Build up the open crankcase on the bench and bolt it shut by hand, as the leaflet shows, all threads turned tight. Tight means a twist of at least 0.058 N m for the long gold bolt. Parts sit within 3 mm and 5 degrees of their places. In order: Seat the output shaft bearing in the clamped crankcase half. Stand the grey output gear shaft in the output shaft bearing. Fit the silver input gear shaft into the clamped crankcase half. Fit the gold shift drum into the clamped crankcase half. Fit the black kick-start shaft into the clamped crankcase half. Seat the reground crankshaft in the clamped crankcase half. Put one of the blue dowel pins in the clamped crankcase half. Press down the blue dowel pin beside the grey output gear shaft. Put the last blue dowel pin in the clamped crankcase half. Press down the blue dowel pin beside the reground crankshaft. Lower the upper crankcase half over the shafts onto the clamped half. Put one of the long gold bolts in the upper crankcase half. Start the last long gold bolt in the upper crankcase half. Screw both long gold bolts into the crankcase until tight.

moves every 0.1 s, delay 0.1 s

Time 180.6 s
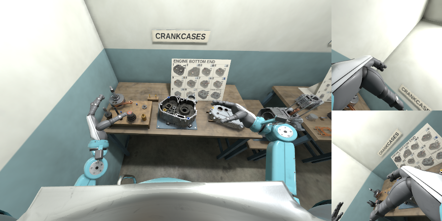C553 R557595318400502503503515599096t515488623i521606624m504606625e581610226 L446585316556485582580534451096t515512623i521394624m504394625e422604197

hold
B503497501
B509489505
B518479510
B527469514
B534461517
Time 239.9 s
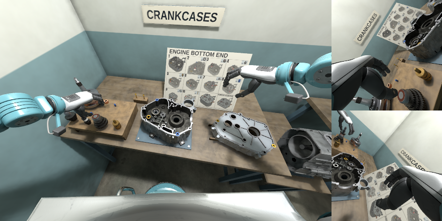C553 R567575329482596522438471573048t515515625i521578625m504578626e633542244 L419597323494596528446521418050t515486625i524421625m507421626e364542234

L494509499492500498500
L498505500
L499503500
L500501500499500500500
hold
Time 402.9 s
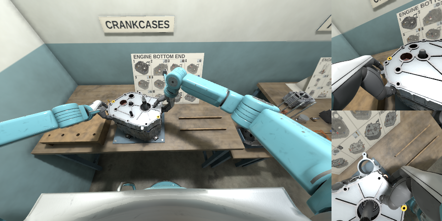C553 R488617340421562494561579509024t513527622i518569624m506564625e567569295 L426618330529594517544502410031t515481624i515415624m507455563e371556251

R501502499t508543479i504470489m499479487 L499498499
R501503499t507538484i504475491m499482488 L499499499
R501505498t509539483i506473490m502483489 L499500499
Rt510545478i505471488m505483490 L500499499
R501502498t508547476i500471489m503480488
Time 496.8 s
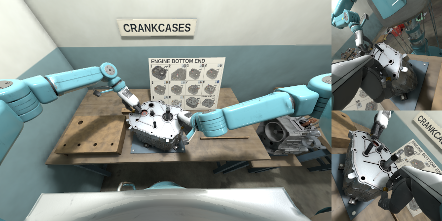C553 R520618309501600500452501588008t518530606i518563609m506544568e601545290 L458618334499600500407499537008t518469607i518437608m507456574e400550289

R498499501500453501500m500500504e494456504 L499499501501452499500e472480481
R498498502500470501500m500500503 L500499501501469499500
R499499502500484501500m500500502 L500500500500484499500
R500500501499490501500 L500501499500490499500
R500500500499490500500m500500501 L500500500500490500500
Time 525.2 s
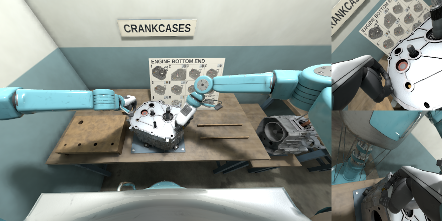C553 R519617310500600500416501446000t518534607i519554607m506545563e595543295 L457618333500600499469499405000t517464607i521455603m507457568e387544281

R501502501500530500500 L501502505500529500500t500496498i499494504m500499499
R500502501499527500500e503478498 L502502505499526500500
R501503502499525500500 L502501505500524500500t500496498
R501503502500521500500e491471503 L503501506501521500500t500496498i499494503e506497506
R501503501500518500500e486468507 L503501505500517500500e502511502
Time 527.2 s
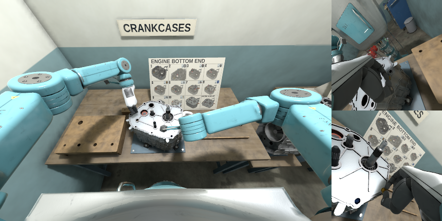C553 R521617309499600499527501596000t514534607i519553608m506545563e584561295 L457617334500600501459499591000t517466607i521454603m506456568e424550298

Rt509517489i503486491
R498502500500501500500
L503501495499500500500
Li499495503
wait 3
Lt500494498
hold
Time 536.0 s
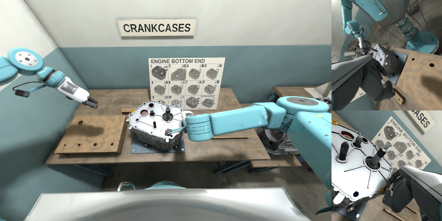C553 R521617309500600500510500600000t513537605i519559608m507543570e592564290 L415595326494596526406486531008t517469607i518436608m506456574e371537259

R498498500500473500500t504496500e522482494
R499499500500460500500t502499500
R500500500500452500500
R499500501500450500500t500501500e530471487
R499500501499451501500
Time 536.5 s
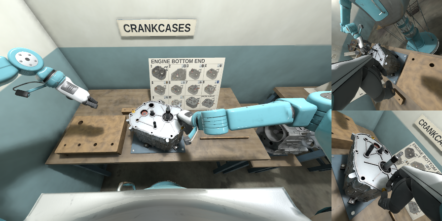C553 R520617309501600500457500590007t518531607i518563608m506543574e603556286 L415595326494596526406486531008t517469607i518436608m506456574e371537259

R499499500499453501500
R499499500500460501500
R498500501500471501500
R498502501500478501500 L500500500
R499502501500480500500
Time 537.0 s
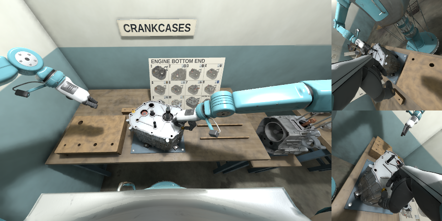C553 R519617309500600500405500533007t518531607i518563608m506543574e607542286 L415595326494596526406486531008t517469607i518436608m506456574e371537259

R500502500500484500500
R500502500e495494504
hold
R500501500
hold
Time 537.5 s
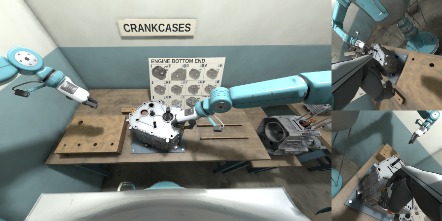C553 R519618310500600500401500515007t518531607i518563608m506543574e604537288 L415595326494596526406486531008t517469607i518436608m506456574e371537259

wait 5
Rt499505500i500495500
hold
Ri501495500
Rt500498499i501494499
hold
Rt501503498i501496498
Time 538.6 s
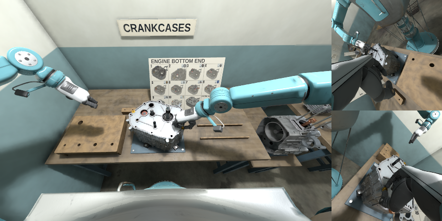C553 R519618309500600500401500516002t517534607i518558608m506543574e604537288 L415595326494596526406486531008t517469607i518436608m506456574e371537259

Rt502513494i502490493m500500497
Rt503521489i504483488
Rt503522487i504481485m500500497
Rt503523486i505479484m500500497
R500501500500506500500m500500497e504506497
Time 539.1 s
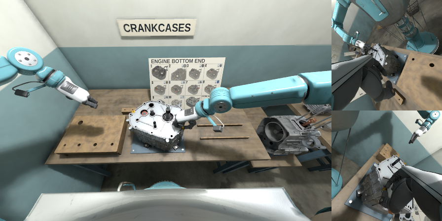C553 R519617310500600500401500516002t517533607i518557609m506543571e604537288 L415595326494596526406486531008t517469607i518436608m506456574e371537259

R500501499500518500500m500500497e510519491
R501501499500527500500m500500497e513533486
R501501500500532500500e512542484
R501502500500541500500t506523485i505478483m500500497e505549485
R502501501500548500500
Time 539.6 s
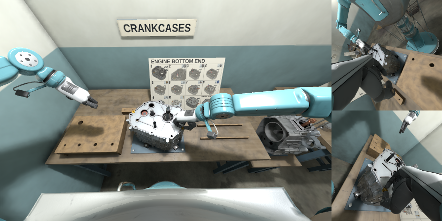C553 R519617309501600500412500547002t514533607i518557609m506543567e609548284 L415595326494596525406486531008t517469607i518436608m506456574e371537259

R501501501501536501500t507523484m500500497
R500501500501516501500
Ri505479484m500501498
R498501499
hold
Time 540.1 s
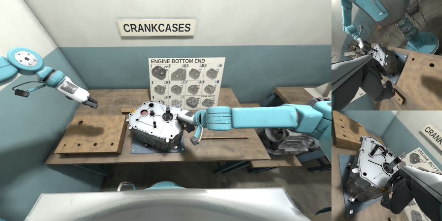C553 R520617310500600500443500582001t514533607i519556609m506544563e607560281 L415595326494596526406486531008t517469607i518436608m506456574e371537259

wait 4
Rt507520487i504482487
Rt503509495i502492495
Rt500499500i500501500
hold
Rt500498500i499502500
Rt500497500i499503500
Rt500495501i499505500m500500501
Rt502497499i500506499m500499505
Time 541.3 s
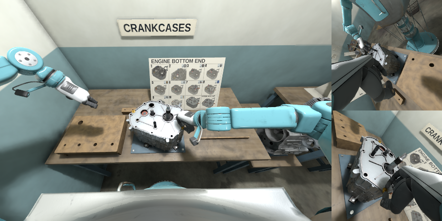C553 R520617310500600500443500582005t514531607i518558609m506544563e607560282 L415595326494596526406486531008t517469607i518436608m506456574e371537259

Rt503500499i500504499m500499506
Rm500500507
R500499500m500500506
R500493500t501501500m500500505
R499485500m500500502
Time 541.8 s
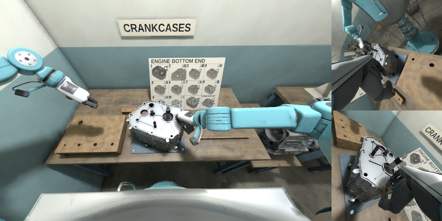C553 R520617310500600500443500582009t517530607i518564608m506544571e607560282 L415595326494596526406486531008t517469607i518436608m506456574e371537259

R494475498503499501500m500500502
R488467496506498503500
R479465496509494505500
R472467499510489506500
R468473503509485504500
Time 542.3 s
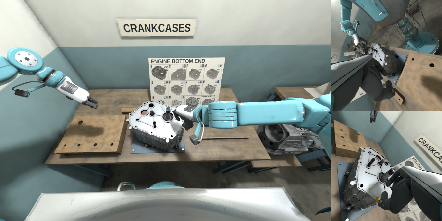C553 R515604309495600508440491579008t517530607i518564608m506543574e606557284 L415595326494596526406486531008t517469607i518436608m506456574e371537259

R466478507507483503500
R465484511505482501500e480487516
R463489514504481500500e476485518
R461495516504481499500e472487518
R460499518503481499500
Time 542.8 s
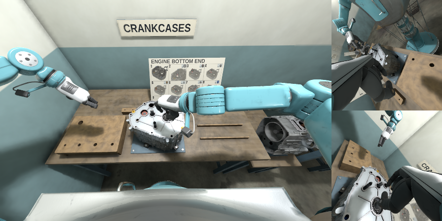C553 R496593313488598517419480556008t517530607i518564608m506543574e596551293 L415595326494596526406486531008t517469607i518436608m506456574e371537259

R458503521502482498500
R455508523500482497500
R453514525497483495500
R453519526495485493500
R457523524493489491500
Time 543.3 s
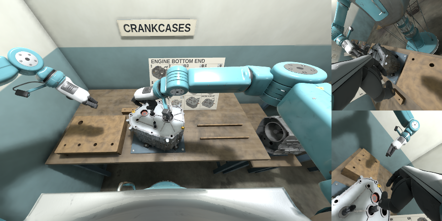C553 R473596325488598513405485526008t517530607i518564608m506543574e574545301 L415595326494596526406486531008t517469607i518436608m506456574e371537259

R462525521492493491500
R473523513493497494500
R485519506495499497500
R495512503498500498500
R498506502
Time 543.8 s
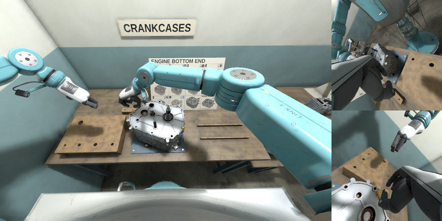C553 R457608333499600500401499515008t517530607i518564608m506543574e546550301 L415595326494596526406486531008t517469607i518436608m506456574e371537259

hold
hold
hold
hold
hold
R500506500500499500500
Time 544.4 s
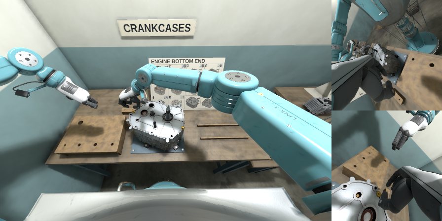C553 R456609334500600500401500515008t517530607i518564608m506543574e544551300 L415595326494596526406486531008t517469607i518436608m506456574e371537259

R500512500500498500500
R500516500500498500500
R501516501500498500500
R501513501
R500510500
